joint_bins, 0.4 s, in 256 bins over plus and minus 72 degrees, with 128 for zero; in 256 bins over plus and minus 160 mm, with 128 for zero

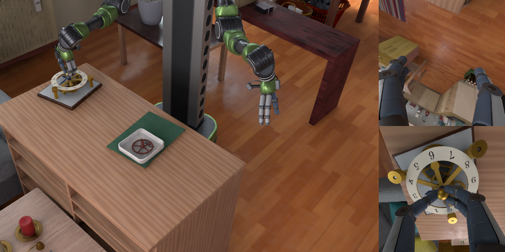R joints 0 13 82 -40 -102 -83, 537 -285 901, 1 0 -100, 22 98 0, 10, tips 0 -15 144, 12 12 146, -12 12 146. L joints 41 35 74 -29 -110 -44, 532 685 1057, 33 34 -88, -94 6 -33, 126, tips 0 75 145, 12 -74 147, -12 -74 147. Torso joints 746. Base. Camera 1761 930 2073, -67 -32 -67, -46 89 4

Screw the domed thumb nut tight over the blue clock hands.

127 121 137 126 148 100 35 128 116 132 128 138 131 128 137 130 128 128 128 128 128 128 255 128 128 128 128 128 128 128 128 128 128 128 128 128
